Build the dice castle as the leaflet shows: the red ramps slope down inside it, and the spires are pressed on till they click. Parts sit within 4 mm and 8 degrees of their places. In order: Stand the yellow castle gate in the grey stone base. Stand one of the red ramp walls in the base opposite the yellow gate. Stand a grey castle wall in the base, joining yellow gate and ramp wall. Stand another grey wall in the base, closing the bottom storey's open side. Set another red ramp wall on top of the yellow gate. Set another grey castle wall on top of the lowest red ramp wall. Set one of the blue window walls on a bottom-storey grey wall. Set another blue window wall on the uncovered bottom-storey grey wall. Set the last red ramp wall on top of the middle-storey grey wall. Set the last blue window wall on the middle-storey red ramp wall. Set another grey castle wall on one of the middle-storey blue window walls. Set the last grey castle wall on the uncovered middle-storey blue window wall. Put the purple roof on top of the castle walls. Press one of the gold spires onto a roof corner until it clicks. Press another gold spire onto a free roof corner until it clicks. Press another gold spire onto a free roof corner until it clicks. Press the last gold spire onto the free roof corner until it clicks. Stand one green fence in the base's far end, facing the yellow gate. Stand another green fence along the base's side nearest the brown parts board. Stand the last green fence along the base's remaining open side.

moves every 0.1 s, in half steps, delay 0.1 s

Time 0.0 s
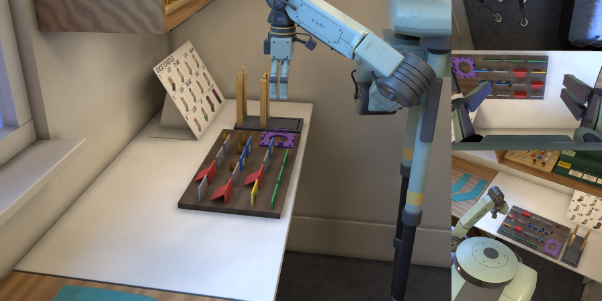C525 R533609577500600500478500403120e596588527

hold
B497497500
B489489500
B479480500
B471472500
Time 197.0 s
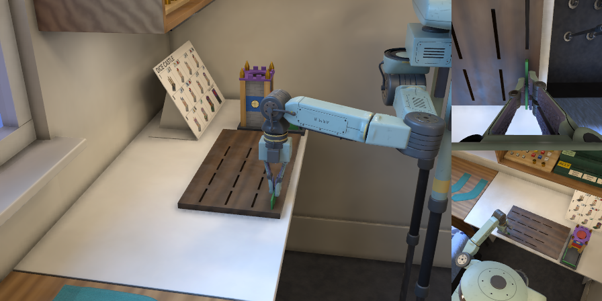C525 R528676567500600500597500476004e612624535

R510436542498512501500e494448505
R516460570498520501500e488446508
R520486595500528500500e476466510
R521504606499532498500
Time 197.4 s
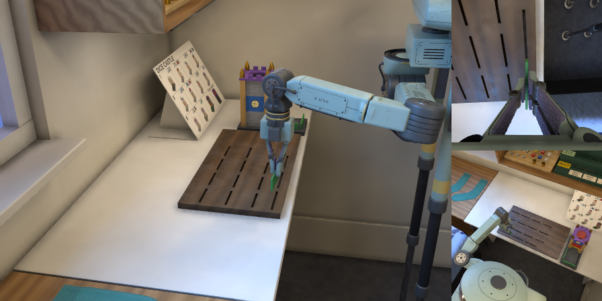C525 R530664576499600499595501468004e611615536

R523512610500532500500
R521512606500530500500
R521508606502530499500
R522504608502532499500
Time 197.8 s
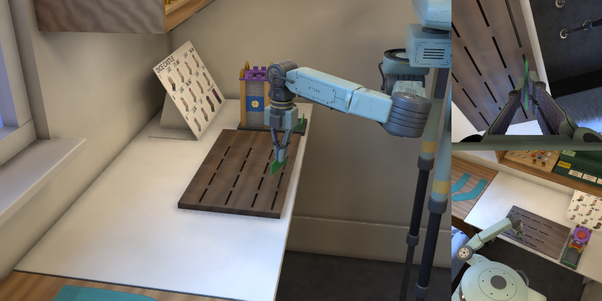C525 R535665599499600498585500447004e602613538

R523502610500532500500
R523498610500532500500
R521496606501530502500
R522492608501532502500
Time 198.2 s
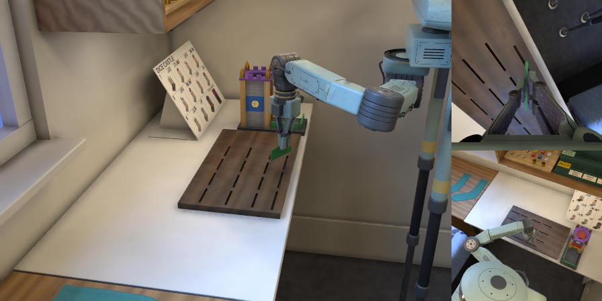C525 R540666622499600498570499429004e587611545

R524492607500532500500
R524492607500530500500
R524492607502530499500
R523492605503532501500
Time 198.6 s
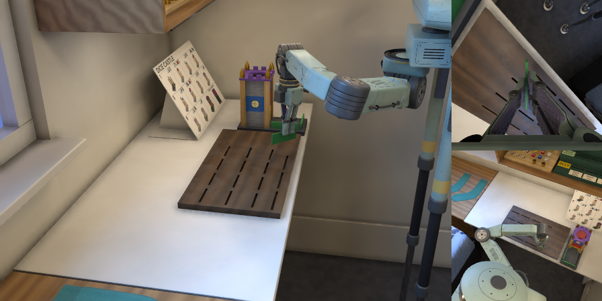C525 R545664645497600497551499414004e569607559

R523494605501532502500
R522494608501530502500
R520494609500530500500
R517496608500532500500
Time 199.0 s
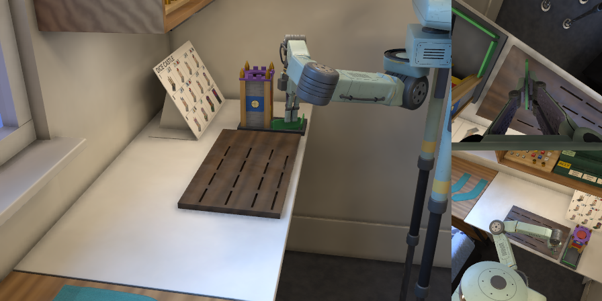C525 R550663668496600498530500405004e554605579

R516498609501534502500
R513502608503534501500
R510510607503534501500
R508524604501534502500
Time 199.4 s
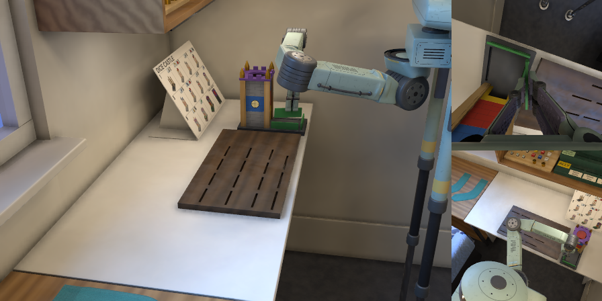C525 R554662691496600499506499400004e544604602

R508538599501536502500
R507544575503530501500
R504540547503520501500
R500524522503512501500
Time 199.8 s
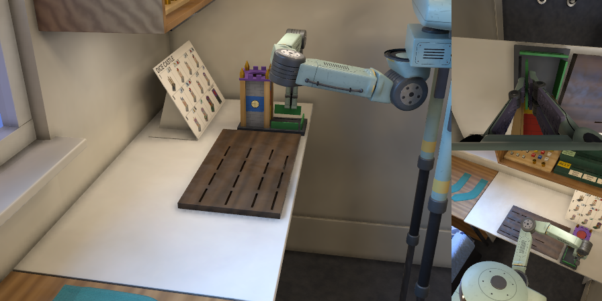C525 R556669711495600500482499402004e541608623

R499508507
hold
hold
hold
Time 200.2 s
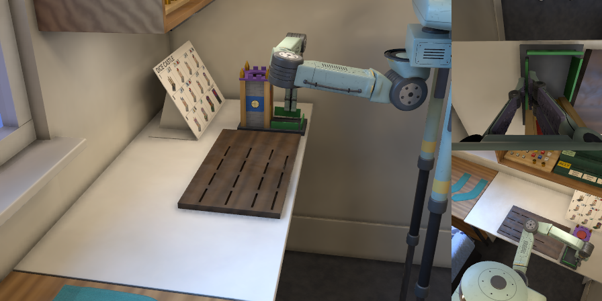C525 R557672714495600501476500403004e541610625

R499506498
R499512498501498502500
R502518499
R504520500500500500500
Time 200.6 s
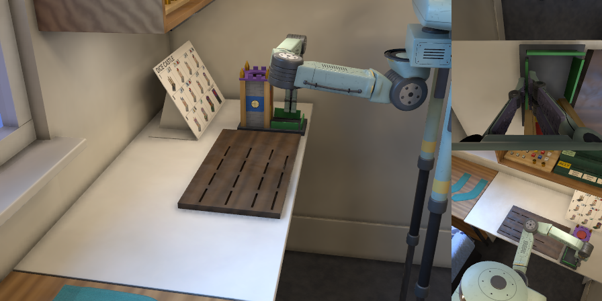C525 R557674714494600502477500403004e540610625

R502516499499500494500
R497510499499500489500
R496506500
R498502501498500496500
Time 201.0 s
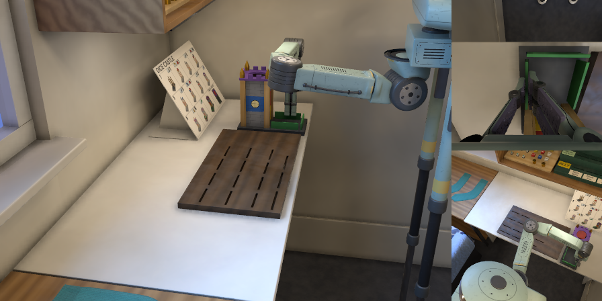C525 R557677714499600501477501403004e540613625

hold
hold
R500502500500500500510
R500500500500500500508
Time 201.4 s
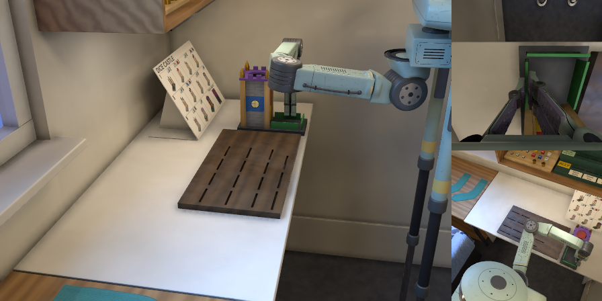C525 R556677714500600500477500403004e540613625

R500500500
hold
R500496500
R502476499
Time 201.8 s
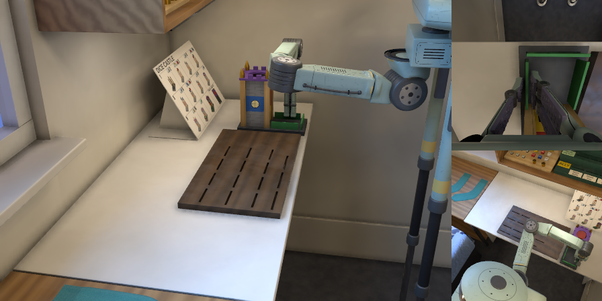C525 R556677714500600500477500403014e540613625

R504452500500500500531
R520430499
R534416500
R536404504
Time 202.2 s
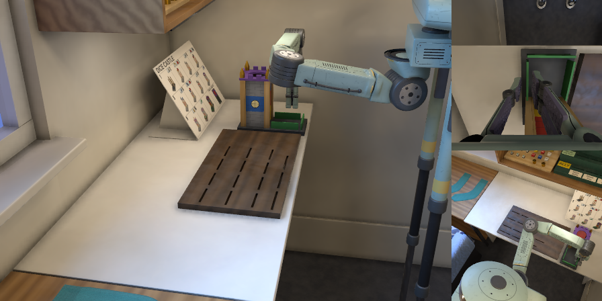C525 R559666714500600500477500403023e541609625

R527404509
R522420509
R522442507
R513470504
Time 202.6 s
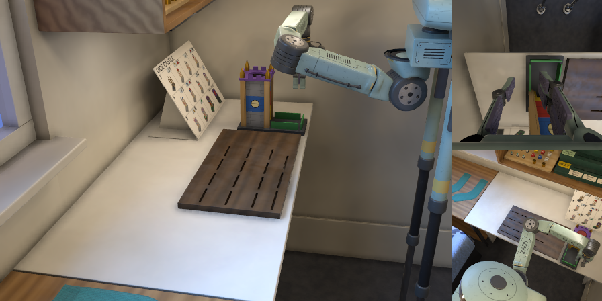C525 R565647715500600500477500403045e543599628

hold
hold
hold
hold
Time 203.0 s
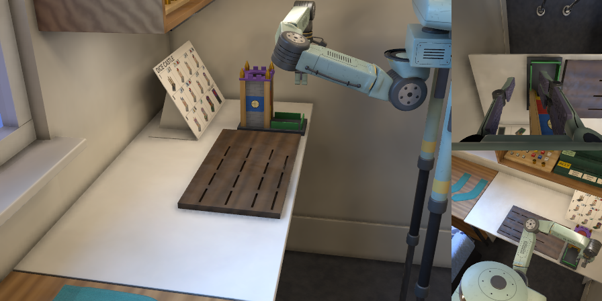C525 R566645716500600500477500403045e544597629

hold
hold
hold
hold
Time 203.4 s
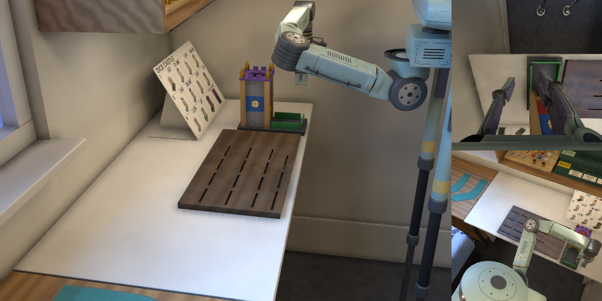C525 R566645716500600500477500403045e544597629

hold
hold
hold
hold
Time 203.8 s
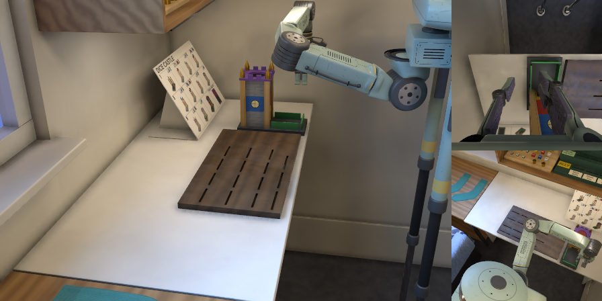C525 R566645716500600500477500403045e544597629

done
